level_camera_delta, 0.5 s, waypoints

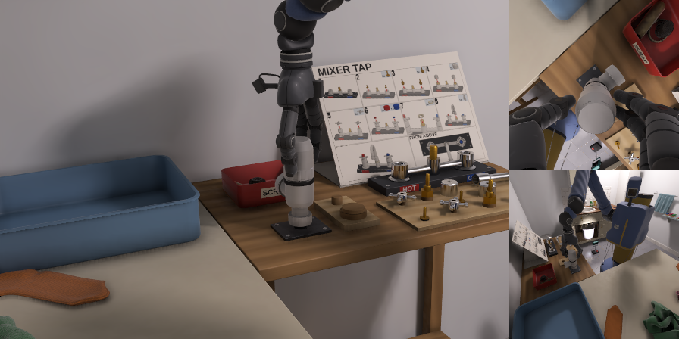R 68 364 1182, 0 100 0, 39 0 92, 64, tips 0 -44 176, 15 43 178, -15 43 178. Base. Camera 513, -1 31 95, 100 5 0

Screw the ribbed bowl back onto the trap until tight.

R501500500500435500482t500508500i500491500m500492500 B500500500
